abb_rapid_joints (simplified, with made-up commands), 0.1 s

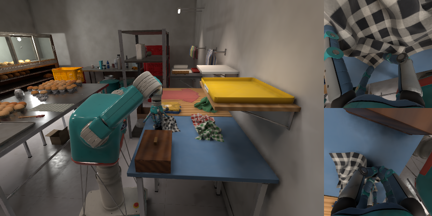R joints 140 28 -101 101 -48 65 122, 353 33 74, -1 0 -100, -80 60 0, 0, tips 0 -6 122, 4 0 124, 0 5 121, -8 0 122. L joints 97 64 -71 131 -77 87 15, 351 177 18, -1 1 -100, 29 -96 -1, 33, tips 0 24 123, 96 0 108, 0 -23 123, -94 0 111. Torso joints 245. Base. Camera 327 -928 567, 6 92 -38, 100 -7 -2
T_ROB_R: MoveAbsJ [139.7,28.1,-101.0,100.5,-48.0,65.5,121.5], v10, fine, tool0;
T_ROB_R: g_MoveTo 0.0;
T_ROB_R: Set_thumb [0.0,-5.5,122.2];
T_ROB_R: Set_index [3.7,0.0,124.5];
T_ROB_R: Set_middle [0.0,5.3,121.1];
T_ROB_R: Set_ring [-8.4,0.0,122.3];
T_ROB_L: MoveAbsJ [97.1,63.9,-71.2,131.5,-77.3,87.2,15.4], v10, fine, tool0;
T_ROB_L: g_MoveTo 32.8;
T_ROB_L: Set_thumb [0.0,23.6,122.9];
T_ROB_L: Set_index [96.1,0.0,108.4];
T_ROB_L: Set_middle [0.0,-22.7,122.8];
T_ROB_L: Set_ring [-93.7,0.0,110.8];
Set_torso [245.0];
Set_base [0.0,0.0,0.0];

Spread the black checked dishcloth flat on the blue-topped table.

T_ROB_R: Set_thumb [0.0,22.3,97.8];
T_ROB_R: Set_index [-35.7,0.0,78.5];
T_ROB_R: Set_middle [0.0,-29.2,85.3];
T_ROB_R: Set_ring [29.7,0.0,85.3];
T_ROB_L: MoveAbsJ [96.9,63.7,-71.3,131.9,-78.3,86.8,16.0], v30, fine, tool0;
T_ROB_L: g_MoveTo 33.1;
T_ROB_L: Set_index [96.5,0.0,108.1];
T_ROB_L: Set_middle [0.0,-23.0,122.9];
T_ROB_L: Set_ring [-96.8,0.0,107.9];
